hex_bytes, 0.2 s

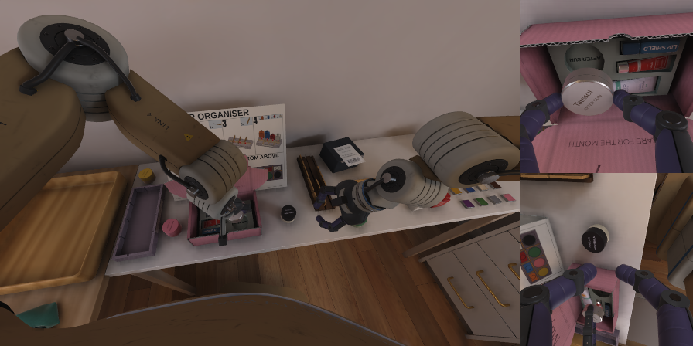R 155 453 224, -30 92 26, 8 29 -95, 18, tips 0 -18 146, 0 17 147. L -94 510 249, -5 95 31, -99 -1 -14, 46, tips 0 14 148, 0 -49 147. Base. Head 6 52. Camera 612, 0 79 61, 100 0 0

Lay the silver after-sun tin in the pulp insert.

800800800800800800DB080080080080080080081E7A08177DB7E27CCC00800800800800800800800800800800800
